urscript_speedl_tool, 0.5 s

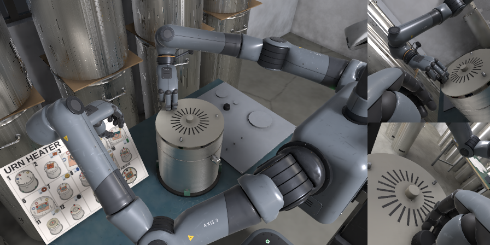R -42 704 805, -2 100 0, 3 0 -100, 26, tips 17 24 124, 25 67 124, 6 66 123, -13 40 61. L -197 619 599, 18 94 30, -49 35 -80, 20, tips 17 -29 123, 25 -65 125, 6 -65 124, -14 -66 121. Base. Camera 991, 0 70 71, 100 0 0

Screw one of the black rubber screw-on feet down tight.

speedl(in_tool([-0.001, -0.001, 0.005, 0.01, 0.02, 1.62]), a=5) # right
rq_move(231) # right
set_thumb([0.002, 0.000, -0.001]) # right
set_index([0.000, 0.000, 0.000]) # right
set_middle([0.000, 0.000, 0.000]) # right
set_ring([0.000, 0.002, -0.005]) # right
speedl(in_tool([0.000, 0.000, 0.000, 0.00, 0.00, 0.00]), a=5) # left
rq_move(202) # left
set_thumb([0.000, 0.000, 0.000]) # left
set_index([0.000, 0.000, 0.000]) # left
set_middle([0.000, 0.000, 0.000]) # left
set_ring([0.000, 0.000, 0.000]) # left
set_base([0.000, 0.000, 0.000])
